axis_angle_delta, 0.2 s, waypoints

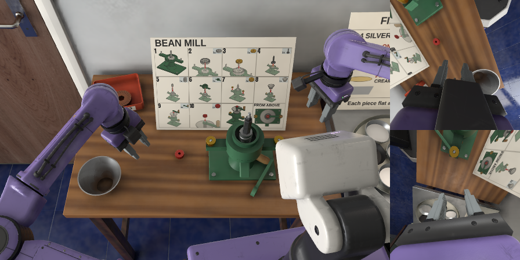R 447 -222 231, -1 0 -100, 95 30 -1, 44. L 460 257 155, -5 -25 -97, -67 73 -16, 35. Base. Camera -34 160 979, 54 -6 -84, -16 -99 -3

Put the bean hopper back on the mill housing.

right position: 0.0 0.0 0.0
left position: -0.2 5.1 -0.8; rotation: -0.05 0.30 0.95 32.0
base: 0.0 0.0 0.0
